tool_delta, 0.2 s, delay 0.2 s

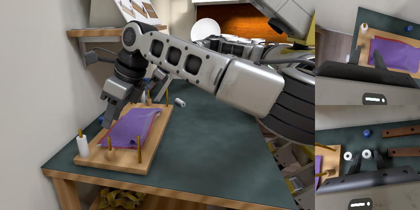R -61 292 886, -64 77 4, 6 0 100, 38. L -121 218 429, -42 90 9, 23 1 97, 36. Base. Camera 342, -1 39 92, 100 3 0

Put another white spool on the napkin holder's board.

R500501511500500500500 L455536476497499504500
